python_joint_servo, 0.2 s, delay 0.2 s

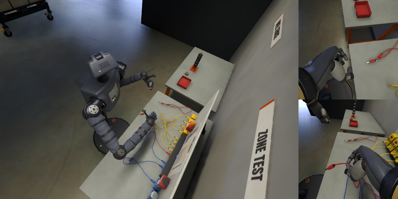R joints 61 31 -80 102 87 -49 11, 418 46 150, -42 24 -87, 51 86 -1, 0, tips 17 38 107, 19 50 108, 7 45 63, -10 43 56, -22 42 51. L joints -15 13 28 138 16 -103 86, 364 375 138, 44 -42 -79, -9 -90 43, 14, tips 17 -27 107, 17 -67 108, 6 -44 74, -10 -40 66, -21 -39 59. Torso joints 814. Base. Camera 482 -579 1311, -8 57 -82, 95 29 11
right.servo_j([1.066, 0.543, -1.396, 1.777, 1.516, -0.859, 0.198])
right.gripper.move(0.000)
right.move_thumb(0.017, 0.038, 0.107)
right.move_index(0.019, 0.050, 0.108)
right.move_middle(0.007, 0.045, 0.063)
right.move_ring(-0.010, 0.043, 0.056)
right.move_little(-0.022, 0.042, 0.051)
left.servo_j([-0.253, 0.232, 0.491, 2.414, 0.282, -1.791, 1.507])
left.gripper.move(0.014)
left.move_thumb(0.017, -0.027, 0.107)
left.move_index(0.017, -0.067, 0.108)
left.move_middle(0.006, -0.044, 0.074)
left.move_ring(-0.010, -0.040, 0.066)
left.move_little(-0.021, -0.039, 0.059)
torso.move(0.814)
base.move(0.000, 0.000, 0.000)

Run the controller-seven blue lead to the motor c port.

right.servo_j([0.934, 0.441, -1.392, 1.956, 0.710, -0.928, 1.151])
right.move_thumb(0.019, 0.050, 0.099)
right.move_index(0.022, 0.038, 0.099)
right.move_middle(0.007, 0.044, 0.063)
right.move_little(-0.021, 0.041, 0.051)
left.move_thumb(0.017, -0.026, 0.106)
